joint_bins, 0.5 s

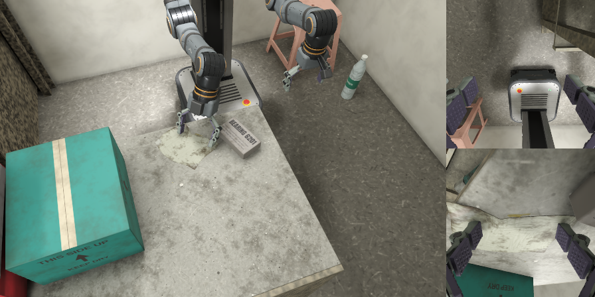R joints 38 -1 72 -20 -92 43, 659 -280 789, 29 -32 -90, 72 69 -1, 97. L joints 45 -16 70 -13 -115 6, 596 96 829, 0 0 -100, 0 -100 0, 106. Torso joints 606. Camera 1212 -388 1590, -52 18 -84, 32 95 1

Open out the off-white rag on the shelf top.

130 129 125 130 127 129 231 128 128 128 128 128 128 255 128
